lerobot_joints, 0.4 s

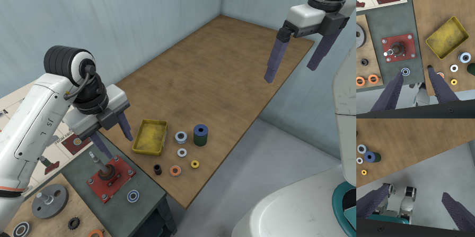R joints 151 27 -122 87 -39 97 -133, 409 -161 316, 0 0 -100, 0 -100 0, 128. L joints 133 62 -109 100 -67 105 -113, 414 343 213, 0 -1 -100, 49 -87 1, 60. Torso joints 306. Base. Camera 95 249 658, 61 -16 -78, -31 -95 -6
{"right_j1.pos": 150.9, "right_j2.pos": 27.2, "right_j3.pos": -122.5, "right_j4.pos": 86.6, "right_j5.pos": -39.0, "right_j6.pos": 96.9, "right_j7.pos": -133.3, "right_grip.pos": 100, "left_j1.pos": 132.5, "left_j2.pos": 61.8, "left_j3.pos": -109.3, "left_j4.pos": 99.8, "left_j5.pos": -67.3, "left_j6.pos": 104.8, "left_j7.pos": -112.7, "left_grip.pos": 47, "t1.pos": 306.4, "forward.pos": 0.0, "left.pos": 0.0, "turn_left.pos": 0.0}

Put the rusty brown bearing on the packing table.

{"right_j1.pos": 150.8, "right_j2.pos": 27.2, "right_j3.pos": -122.5, "right_j4.pos": 86.7, "right_j5.pos": -39.0, "right_j6.pos": 96.8, "right_j7.pos": -133.3, "right_grip.pos": 100, "left_j1.pos": 133.8, "left_j2.pos": 63.9, "left_j3.pos": -111.1, "left_j4.pos": 89.3, "left_j5.pos": -71.6, "left_j6.pos": 108.9, "left_j7.pos": -125.3, "left_grip.pos": 47, "t1.pos": 307.1, "forward.pos": -0.1, "left.pos": 0.0, "turn_left.pos": 0.0}
